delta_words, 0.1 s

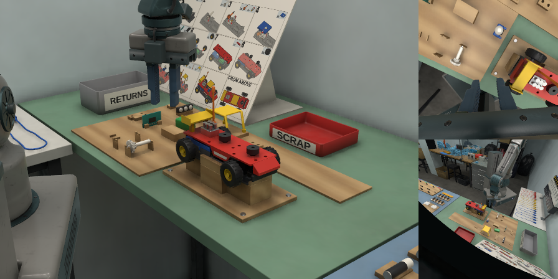R -85 342 1009, -1 100 1, 95 1 -33, 27. Base. Camera 476, 0 39 92, 100 1 0

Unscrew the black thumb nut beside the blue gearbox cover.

R right 43 up 4 near 42 cw 12
